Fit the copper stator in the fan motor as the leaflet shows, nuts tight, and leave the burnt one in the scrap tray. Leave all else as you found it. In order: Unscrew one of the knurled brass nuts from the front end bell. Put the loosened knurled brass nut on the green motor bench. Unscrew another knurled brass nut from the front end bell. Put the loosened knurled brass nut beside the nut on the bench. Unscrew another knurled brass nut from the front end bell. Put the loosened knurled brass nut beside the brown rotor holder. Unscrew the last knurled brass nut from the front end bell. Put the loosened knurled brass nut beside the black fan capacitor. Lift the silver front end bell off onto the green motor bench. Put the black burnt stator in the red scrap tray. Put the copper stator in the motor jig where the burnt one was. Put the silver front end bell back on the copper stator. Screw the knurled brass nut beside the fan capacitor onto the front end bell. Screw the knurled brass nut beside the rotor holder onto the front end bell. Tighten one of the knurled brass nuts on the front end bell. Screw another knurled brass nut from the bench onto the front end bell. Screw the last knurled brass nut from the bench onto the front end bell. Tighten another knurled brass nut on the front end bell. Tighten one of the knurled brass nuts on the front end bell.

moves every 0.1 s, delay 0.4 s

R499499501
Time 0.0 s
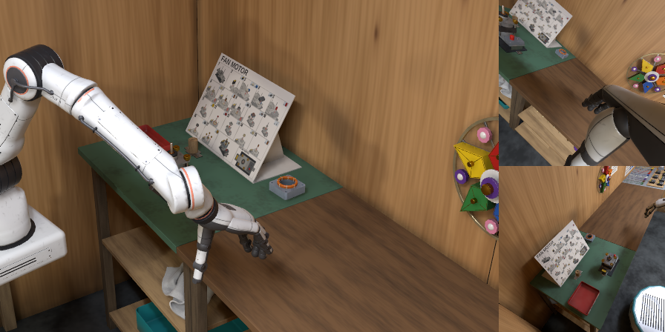C530 R492760603500600500572500569136t521485675i530648677m506649678r482650673l460647646e391654624

hold
Ri501500500m501500500r500485502l500497502
Ri503500500m502500500r501441491l502469509
Ri503500500m503500500r502417458l509424494
Rr503432425l510415454
Rr502471436l506448436
Rr501495468l501487452
Rr501500492l500501483
Ri501498501r501500497l501502492
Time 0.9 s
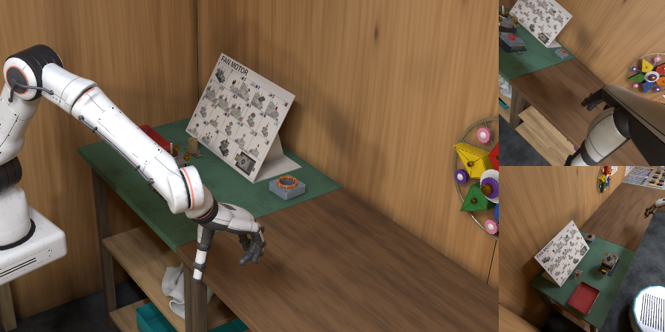C530 R492760603500600501572500569136t521485675i533648677m508649678r484571645l467585649e391654624

R498498506500502500500t500506501i501491501m500494500
R495495515500505500500t500511502i500486501m500488500r500500499
R491490526500508500500t500512501i500489500m500488500
R487487535499511499500t500512500i500490499m500488500
R485485543500514499500t500510500i500489500m500488500
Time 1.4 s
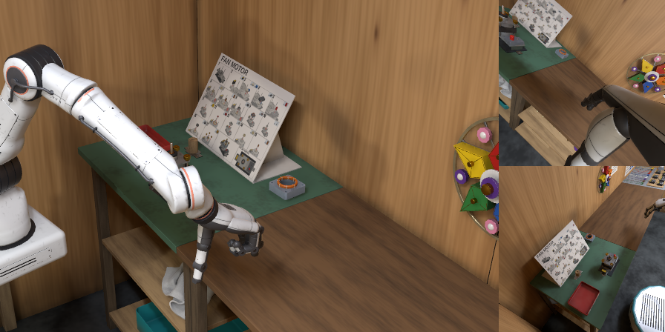C530 R492760603500600501573500569136t521484675i534647678m509649678r486557594l470555587e391654624

R484484546500515500500t500511500i500488500m500488500
R485484548500515500500t500511500i500487500m500488500
R485484548500515500500t500510500i500488500m500488500
R484484547500515500500t500510500i500488500m500488500
R486485543500513500500t500510500i500488500m500488500
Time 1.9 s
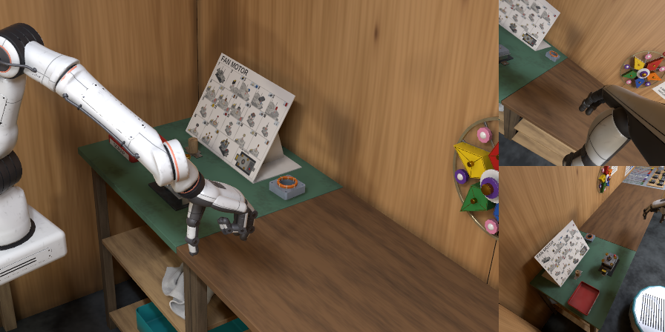C530 R486755621500600501585500552102t521503677i534626678m509628678r486557594l470556585e379646634

R487486539501512500500t500510500i500488500m500488500
R489488536501512500500t500510500i500488500m500488500
R489489534501511500500t500510500i500495500m500488500
R489489534501510500500t500510500i500496500m500495500
R489489533501510500500t500502500
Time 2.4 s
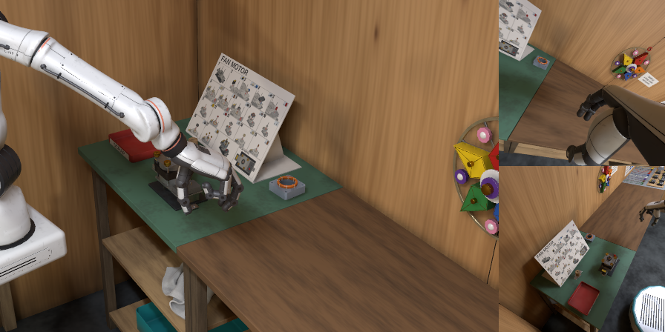C530 R479747645500600499596500527066t522520677i534605678m509609678r486557594l470556585e358640647

R489489533501511500500t501513497i499491498m500493498r500500498l500500498
R489489533501511501500t500503500i500499500m500498500r499500500l500500499
R489488535500511501500t500501500i500501500
R488488538500512501500t500512497i500495499m500495498r500501499l500500499
R487487542500514500500t499500500i500501500m500501500r500500501l501500501
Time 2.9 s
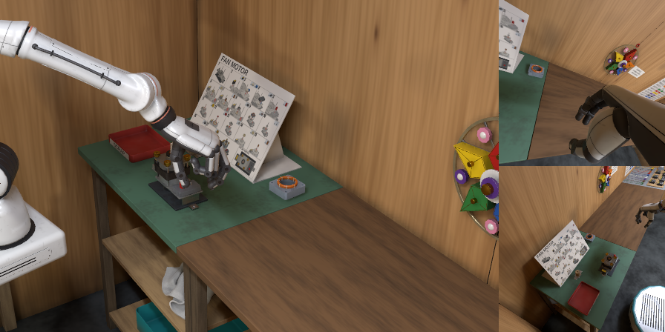C530 R473741664501600500600499507043t522532677i533596678m509597678r486557594l470556585e345640648

R486485545501515500500t499499501
R485485547501515501500r500500501
R485485548500516501500t500498501
R485487548500516501500
R484487548501515501500
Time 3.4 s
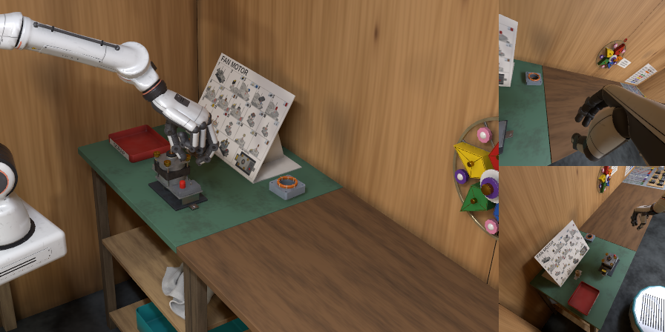C530 R467735684501600500598499483029t521542675i533592677m509593677r486557593l470556584e342640646

R484486547501515502500
R485486547500515502500
R485487547500515502500
R485487547501515502500
R486487544501515502500
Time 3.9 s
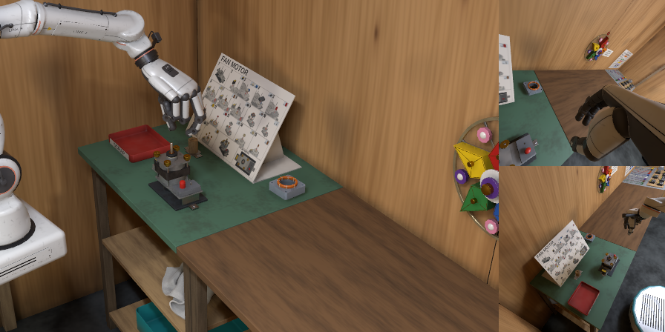C530 R459726710502600500589498454036t521538677i533595678m509595678r486557594l470556585e352640651

R486488540500513502500
R489492532500510502500
R492494523501508502500
R496497512
hold
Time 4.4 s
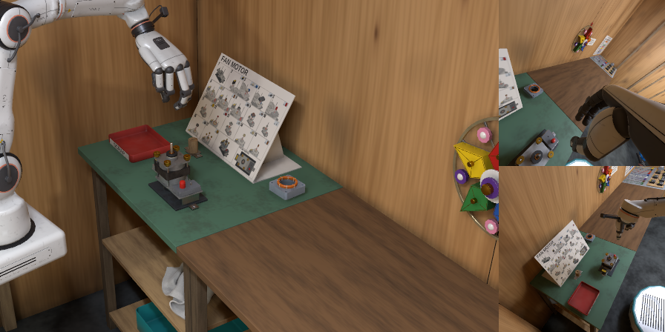C530 R452718736502600499572498431036t521538677i533595678m509595678r486557594l470556585e364644669

hold
hold
hold
hold
R500499498
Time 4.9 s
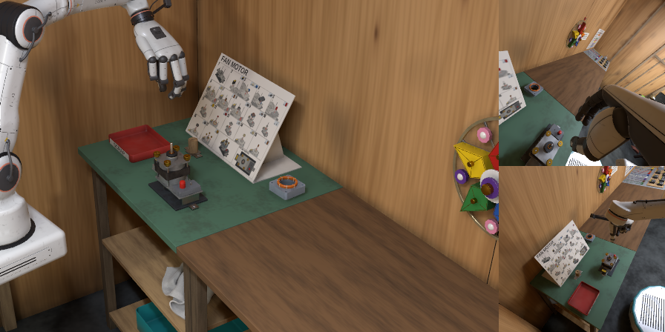C530 R449716745500600499565499424036t521538677i533595678m509595678r486557594l470556585e368648679

R500498497
hold
hold
hold
R500500499
R500504498e500505501
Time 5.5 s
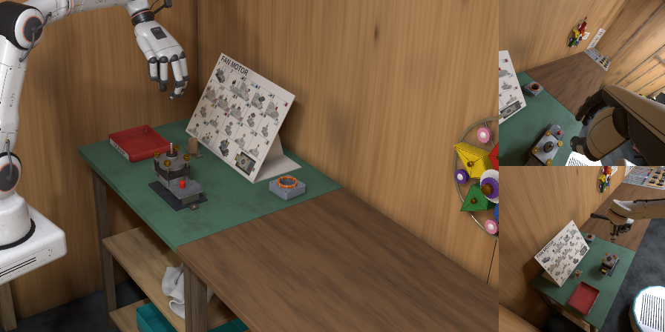C530 R449716744500600500565500424036t521538677i533595678m509595678r486557594l470556585e368648679

R499511498e500512500
R499518498e500519500
R500522499e500522501
R500527499e500522501
R500525499e500521501
R500520499e500520500
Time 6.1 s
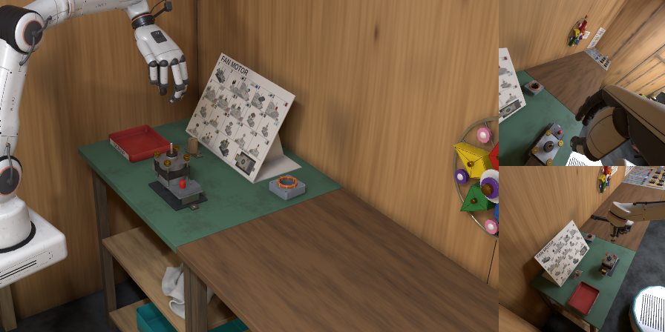C530 R449719744500600500565500424036t521538677i533595678m509595678r486557594l470556585e368650679

R499518498e500520500
R499519498e500521500
R500518499e500521500
R500519499e500521501
R500519499e500521501
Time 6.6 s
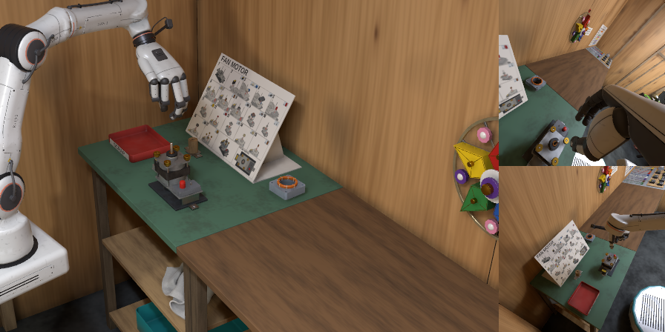C530 R449733744500600500565500424036t521538677i533595678m509595678r486557594l470556585e368661679

R499520499e500521500
R499519498e500521500
R500516498e500521500
R500509499e500517500
R500503499
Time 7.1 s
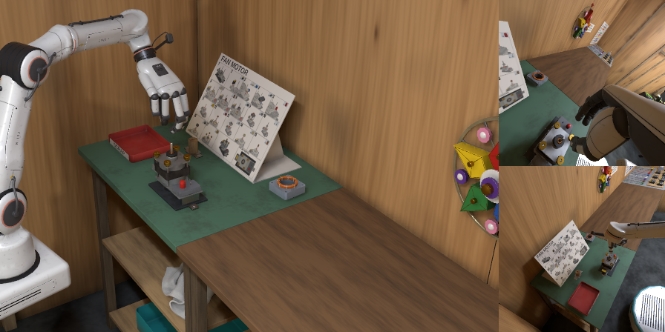C530 R449744744500600500565500424036t521538677i533595678m509595678r486557594l470556585e368673679

hold
hold
hold
hold
R498505495
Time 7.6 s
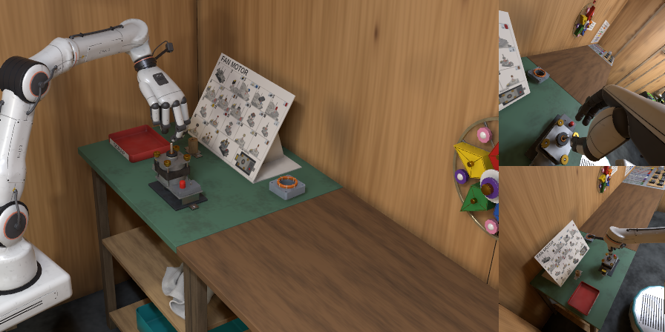C530 R449749744500600500566500424036t521538677i533595678m509595678r486557594l470556585e368682679

R496512490
R494518485
R493522484
R494525486500499500500
R496526490
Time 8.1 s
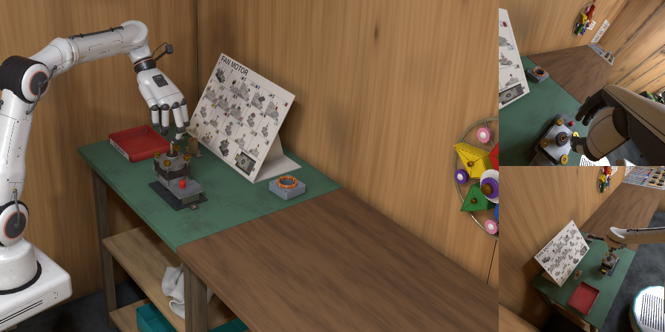C530 R448751743500600500565500424036t521538677i533595678m509595678r486557594l470556585e368681678

R498522494
R499516497
R500508498
hold
hold
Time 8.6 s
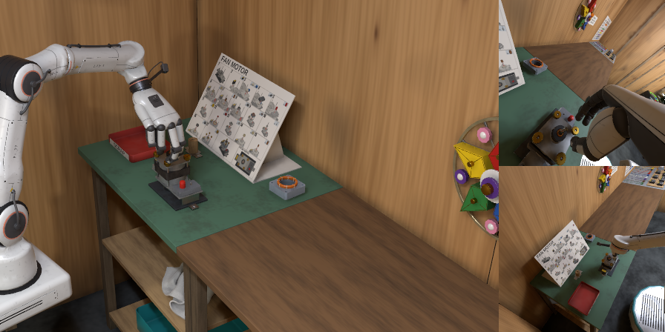C530 R445765737500600500566500425036t521538677i533595678m509595678r486557594l470556585e365679673

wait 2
R500501499
R500502499
R499503499
R499502499
R500502499
R500499499
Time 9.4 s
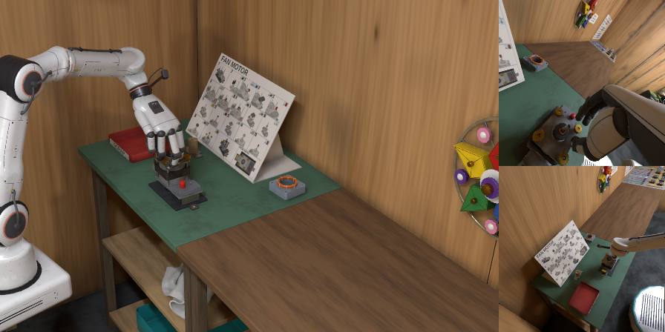C530 R446768736500600500566500425036t521538677i533595678m509595678r486557594l470556585e365679674

Rt501500500
hold
hold
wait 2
Rt500506500i500496500m500496500
hold
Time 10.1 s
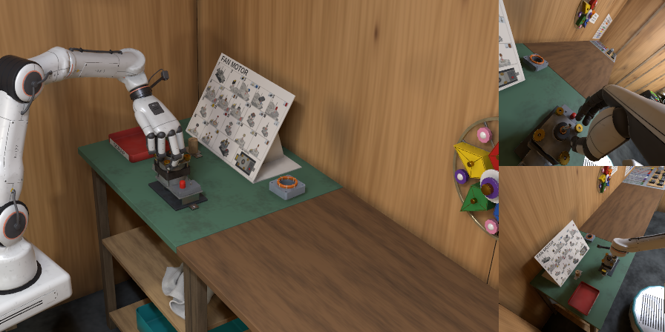C530 R446769736500600500566500425036t521538677i533595678m509595678r486557594l470556585e366680674

Rt500505500i500496500m500495500
Rt500505500i500496500m500495500
Rt500504500i500496500m500495500
Rt500505500i500496500m500495500
Rt500505500i500496500m500495500
Rt499505500i500496500m500495500
Rt499500500i500499500m500495500
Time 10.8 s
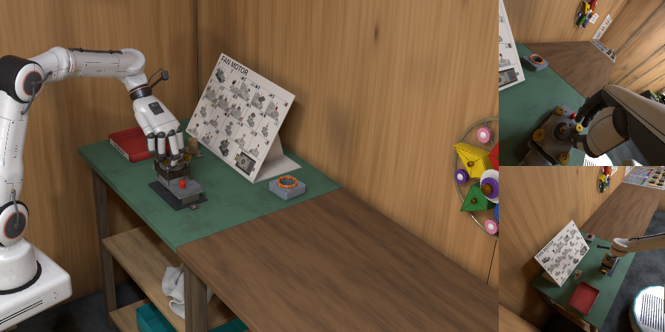C530 R446769736500600500566500425024t522544677i533590678m509589678r486557594l470556585e366680674

Rt500505498i500498499m500498499
Rt502518494i499492497m500493496r500501496l500500497
Rt503526490i498488496m500490494r500500496l501500496
R500499499500500499500t503524491r500500496
R500499499499500497500t503525491m499489495r500500496l501501496
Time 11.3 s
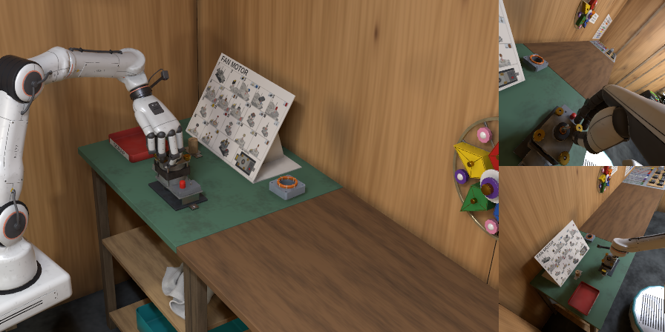C530 R446769736500600500566500425014t521549677i534585678m509582679r486557594l470556585e366680674

R500498500498496497500t504528490i497487496m499488495r500500496
R500499500499488499500t504531488i497485495m499486494r500501496l501501497
R501499499500483500500t504532487i497484494m499485493r500501496l500501497
R501499499500481499500r500501496l500501497
R501499499500481499500r500501496l500501497
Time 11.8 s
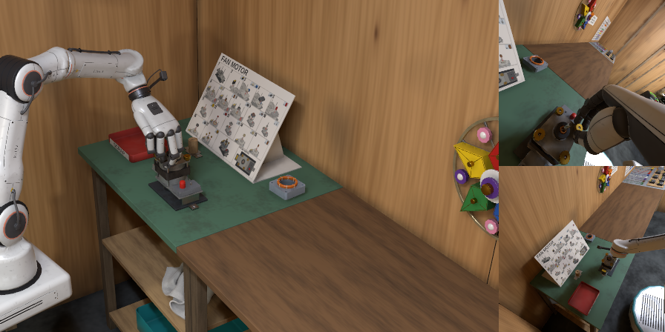C530 R445769737502600498567497426009t521552676i534584678m509582677r486557588l470556579e365680674

R501499499500480499500m500487493r499501497l500501497
R501499500500480500500
R501499500501480500500t499531487r499502498l500501498
R501499501501480499500
R501499501500480499500
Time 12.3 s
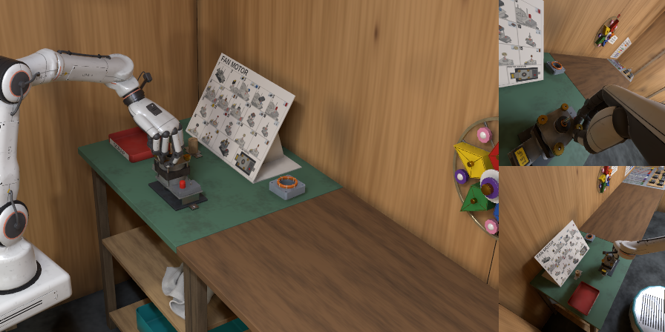C530 R445769736503600498587496451007t524553676i533583677m508580677r486558582l470558574e360677667

R501499502500480499500t495529488i497483494m500491496r500501499
R501499502501480499500
R500499502501480499500t493529488i497482493
R500498502501480499500
R500498503501483499500
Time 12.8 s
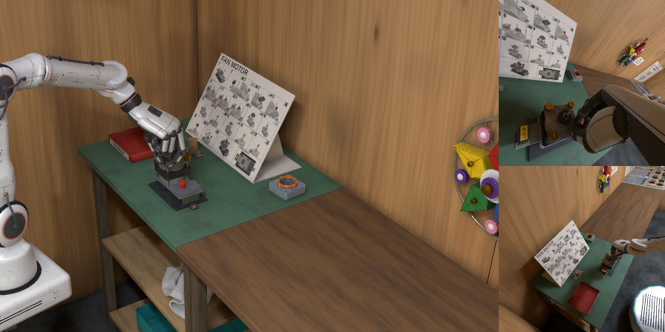C530 R445769736503600499599497485005t529554676i533585678m508577675r485560580l469559572e355675656

hold
Rt497529487i498485494m500487493
R501499502500499500500
hold
hold
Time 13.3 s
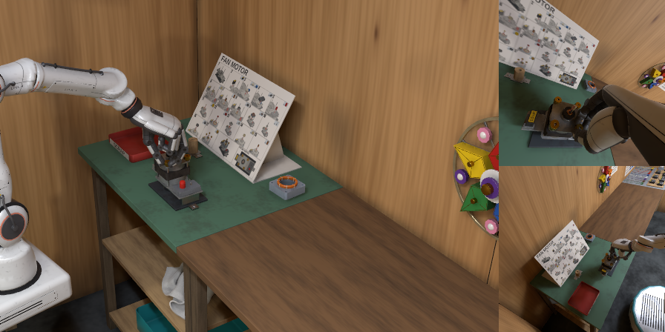C530 R445769736504600501598496517007t522554676i533583677m508581677r486561579l469559572e350674649

R502497500501500501500t501517495i498493498m500492497
R504497500501500502500t501502500i500499500m500499500
R507497500500500502500t500499500i500501500m500501500
R510497501500501502500t500500499i500502500m500502500
R514498500500508501500t500502499i500504500m500503500
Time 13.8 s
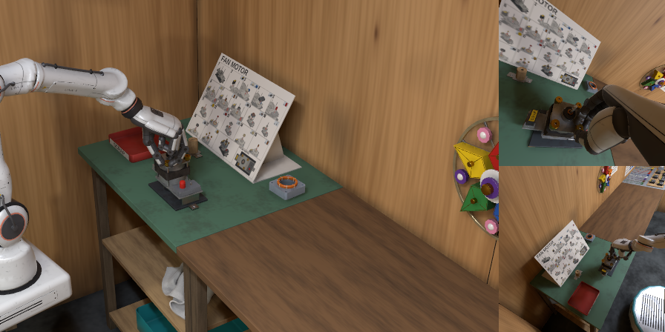C530 R445769736504600500598496519007t520553675i534581677m508582677r486561579l469559572e349674649

R515499498500514500500t500504498i500504500m500503500
R512499494500517500500t500502498i500509501m500508501r500498503l500499502
R510500488500518500500t501503497i500510501m500510501r500497509l501497508
R511500486500518499500r500499507l501498505
R511499487499517499500t501509497m501504500r500499504l502497505
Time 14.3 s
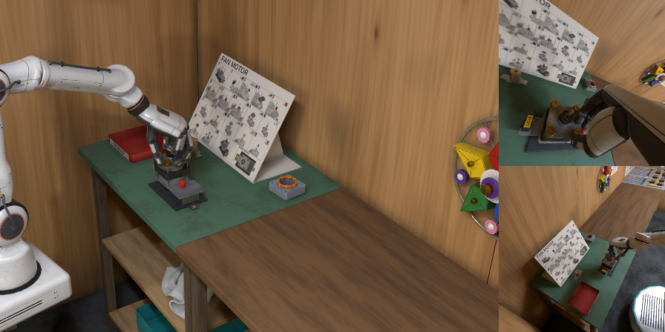C530 R449768736500600500599500511024t520538678i534584677m508584677r486561579l469559572e352674652

R510499492499517500500t503511498r500500503l501498504
R507499498500518500500t504510498l501498504
R503500504500518500500t505507499r500500503
R501500508499516500500t505503500r500500503l500500502
R500500511499510500500t507499501r500500503l500501502
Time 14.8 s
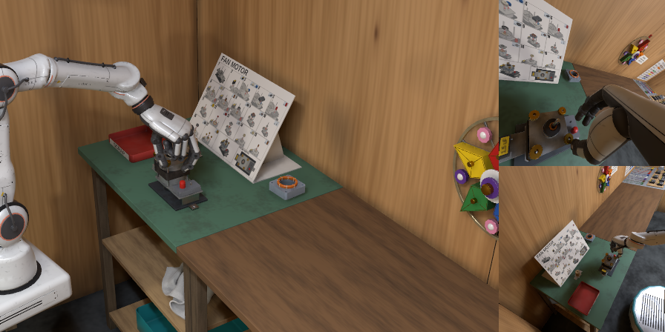C530 R453768730500600501598500479039t518535676i534595678m509595678r486558587l470555579e356675656

R499499513t507494502r500500503
R495500512500501500500t505491503l500501501
R491500511t503488504
R489501506t501486504
R490501499t497490502
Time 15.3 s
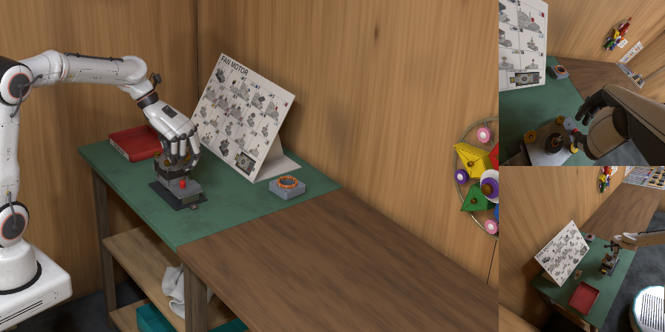C530 R455768733500600500590500456025t522548673i534595678m509595678r486558592l470555584e361676664

R492500493t497492501
R496500489t496496500
R499499491t496499500
Rt495503500
Rt495506499
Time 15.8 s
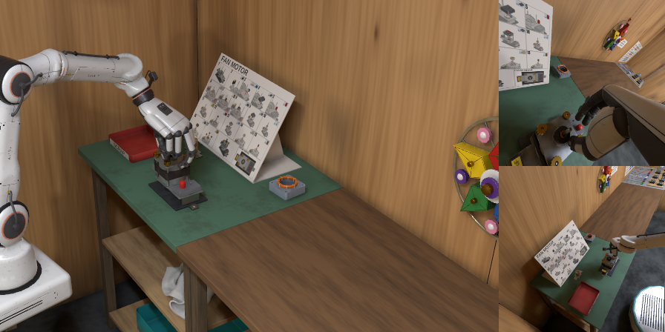C530 R451768737501600500590500456038t525535677i534595678m509595678r486558594l469555584e361677666

R500499498t495508499
Rt496509498
R500499495t497510498
R500499490t498511498
R504499486t498512498
